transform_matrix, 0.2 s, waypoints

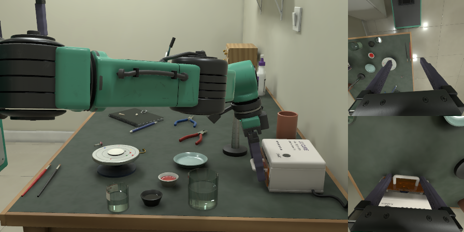R 491 -555 29, 0 -22 -98, 100 0 0, 80. L 389 -48 329, 0 0 -100, 0 100 0, 80. Camera -402 -406 427, 96 6 -29, 6 -100 -1
right matrix: 0.000 1.000 -0.001 0.491 0.976 -0.001 -0.216 -0.555 -0.216 -0.001 -0.976 0.029; gripper: 0.080
left matrix: -1.000 -0.001 -0.002 0.389 -0.001 1.000 0.003 -0.048 0.002 0.003 -1.000 0.329; gripper: 0.080

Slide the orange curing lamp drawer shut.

right matrix: 0.000 1.000 -0.002 0.490 0.975 0.000 -0.224 -0.553 -0.224 -0.002 -0.975 0.031
left matrix: -1.000 -0.001 -0.001 0.388 -0.001 1.000 0.002 -0.046 0.001 0.002 -1.000 0.330
